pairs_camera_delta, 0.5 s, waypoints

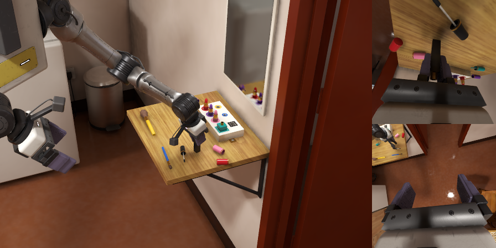R -276 57 1109, 61 44 66, 37 58 -73, 94. L 45 53 1820, 27 64 72, -61 -47 64, 17. Base. Camera 2016, 1 -81 -58

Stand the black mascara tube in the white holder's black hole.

R: position x=+0 y=+0 z=+0 | L: position x=+51 y=-86 z=+1 rotation rx=-1.7 ry=+2.8 rz=+0.9 grip=-4 | base forward=+0 left=+0 turn_left=+0.0
